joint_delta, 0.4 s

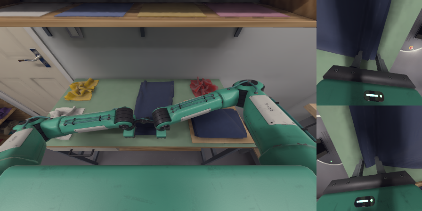R joints 76 20 -104 123 60 -84 16, 389 -14 836, 15 0 -99, 99 1 15, 35. L joints 51 43 -79 133 50 -96 -5, 390 145 836, 14 1 -99, -99 -1 -14, 41. Torso joints 641. Base. Head 0 52. Camera 127 1 1425, 61 0 -79, 0 -100 0

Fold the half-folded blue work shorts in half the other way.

R501501499495492502497487 L499501498494483509496483 T499 B500500500
